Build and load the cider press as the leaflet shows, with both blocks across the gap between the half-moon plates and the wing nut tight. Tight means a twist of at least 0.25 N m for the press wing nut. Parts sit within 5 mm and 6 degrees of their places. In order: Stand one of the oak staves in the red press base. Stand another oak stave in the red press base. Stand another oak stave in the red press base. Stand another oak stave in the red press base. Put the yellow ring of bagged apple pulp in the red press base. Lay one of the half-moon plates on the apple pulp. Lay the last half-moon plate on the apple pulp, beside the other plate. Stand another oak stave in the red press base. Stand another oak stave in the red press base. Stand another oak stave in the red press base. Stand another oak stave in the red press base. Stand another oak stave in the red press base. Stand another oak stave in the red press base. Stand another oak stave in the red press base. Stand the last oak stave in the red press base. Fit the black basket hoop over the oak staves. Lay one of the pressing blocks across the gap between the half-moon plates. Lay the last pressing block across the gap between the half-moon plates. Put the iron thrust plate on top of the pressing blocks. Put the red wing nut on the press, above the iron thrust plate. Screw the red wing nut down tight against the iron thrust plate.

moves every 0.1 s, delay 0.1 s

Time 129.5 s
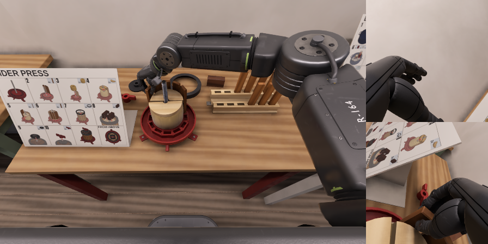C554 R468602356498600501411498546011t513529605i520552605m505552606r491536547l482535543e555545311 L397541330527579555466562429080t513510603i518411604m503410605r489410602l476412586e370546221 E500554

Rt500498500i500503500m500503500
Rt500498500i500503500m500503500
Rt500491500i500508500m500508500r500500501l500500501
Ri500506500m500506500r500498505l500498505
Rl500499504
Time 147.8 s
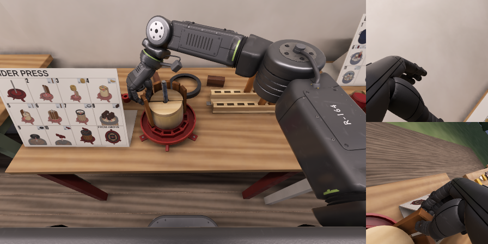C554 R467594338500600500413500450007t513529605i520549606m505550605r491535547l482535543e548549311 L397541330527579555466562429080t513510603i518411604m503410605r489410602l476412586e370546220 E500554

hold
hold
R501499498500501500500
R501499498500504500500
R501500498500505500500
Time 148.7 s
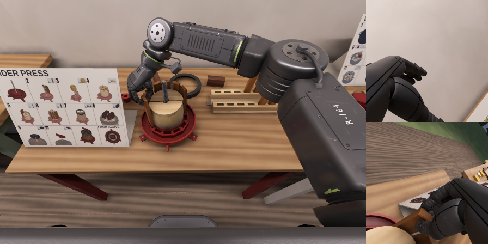C554 R467595338501600500411500454007t513529605i520549606m505550605r491535547l482535543e549549312 L397541330527579555466562429080t513510603i518411604m503410605r489410602l476412586e370546221 E500554

R501506499500500501500e498500500
R502506499e501503500
R503506500e500505500
R503506500500500501500t503513496i499492497m499494497r500501500e501505500
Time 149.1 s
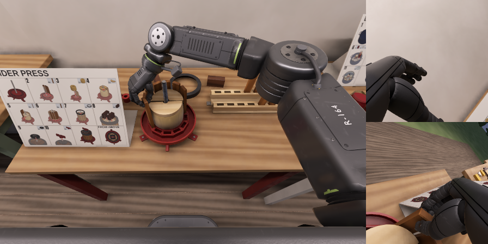C554 R467597338500600500411500454007t513529605i520549606m505550605r491535547l482535543e549550312 L397541330527579555466562429080t513510603i518411604m503410605r489410602l476412586e370546221 E500554

R502507500499500501500
R502507499t501507498i499496499m500497499
R502506499t499500500i499500500m501500500r500499500
R501505499500500501500t499499500i499501500m501501500
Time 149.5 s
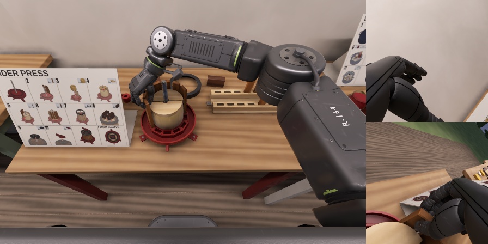C554 R467600338499600499411499454008t513529605i520549606m505550605r491536547l482535543e549552312 L397541330527579555466562429080t513510603i518411604m503410605r489410602l476412586e370546221 E500554

Rt500499500i500502500m500502500
Rt500499500i500502500m500503500
Rt500498500i500503500m500503500
Rt500493500i500509500m500508500r500500503l500500502
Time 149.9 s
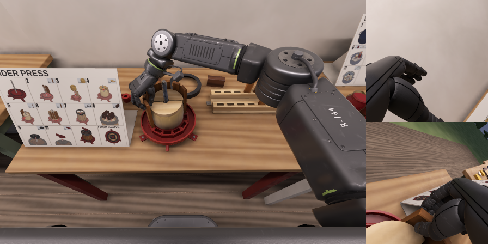C554 R467601338498600499411498454013t512527605i520551606m506552605r492535547l482535543e550552312 L397541330527579555466562429080t513510603i518411604m503410605r489410602l476412586e370546221 E500554

Rt500492499i500508499r500499503l500499502
Rr500499506l500498505
Rl500499503
Rt500499500
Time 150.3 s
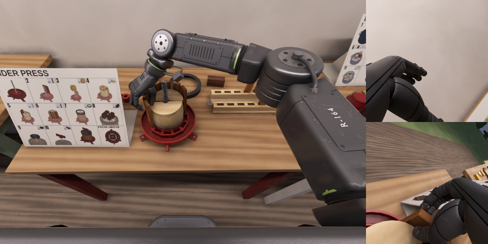C554 R467601338498600499411498454028t512519604i520559605m506560605r492533553l482533547e550552312 L397541330527579555466562429080t513510603i518411604m503410605r489410602l476412586e370546221 E500554

Rr500500502l501500501
Rl501500501
R502492499l500500501
R502482499t500501500i500499500m500499500r500500501l500500502
R504468499500502500500
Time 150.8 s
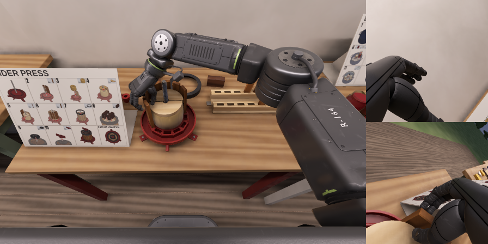C554 R468599338498600499411498454028t512519604i520560605m506560605r492533555l482533549e550551312 L397541330527579555466562429080t513510603i518411604m503410605r489410602l476412586e370546221 E500554

R508457499500505500500
R520451501500512500500e526468497
R536449503500520500500
R552453507500528500500
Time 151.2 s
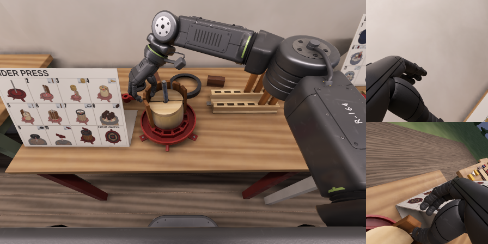C554 R471587338498600499408498461027t512519604i520559605m506559605r492533556l482533550e558542311 L397541330527579555466562429080t513510603i518411604m503410605r489410602l476412586e370546220 E500554

R565461510500533500500
R573471514500536500500e570474475
R576480518500537500500e566479471
R577488522499538500500e559485469
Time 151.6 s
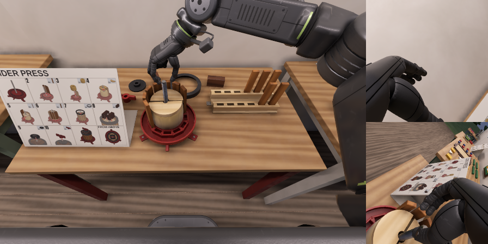C554 R492574343498600501400498498027t512519604i520559605m506559605r492533556l482533550e580533303 L397541330527579555466562429080t513510603i518411604m503410605r489410602l476412586e370546221 E500554

R577495524499538500500e553491468
R576501527499537500500e545494469
R575505529500537499500
R574510532500537499500
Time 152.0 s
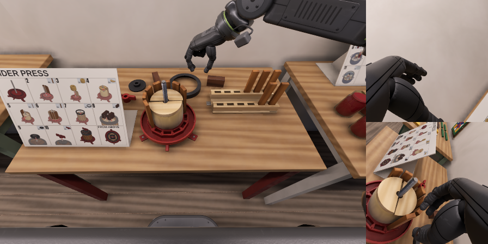C554 R516573351498600500408498540027t512519604i520559605m506559605r492533556l482533550e597531293 L397541330527579555466562429080t513510603i518411604m503410605r489410602l476412586e370546221 E500554

R573514534500537499500
R571518537500538499500e517502485
R569521539500538499500e511502490
R567524541500538499500e504502497
